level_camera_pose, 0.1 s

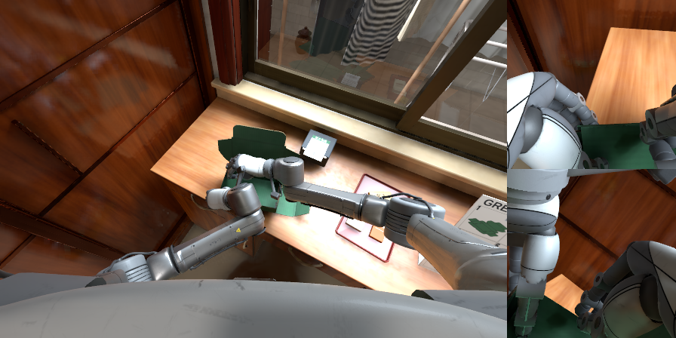R -79 720 418, -53 83 17, -79 -56 25, 0, tips 18 45 133, 26 56 136, 7 54 135, -12 55 131. L -110 768 365, 12 88 47, 99 -16 5, 26, tips 15 -31 133, 25 -71 134, 6 -76 135, -11 -71 132. Base. Head 2 58. Camera 815, 0 85 53, 100 0 0
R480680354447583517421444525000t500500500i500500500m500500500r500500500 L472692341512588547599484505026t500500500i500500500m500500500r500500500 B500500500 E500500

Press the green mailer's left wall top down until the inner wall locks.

Rt500502500i499497499m500498499 L472692341512588547599484505011t500491498i499503499m500507499r500501500
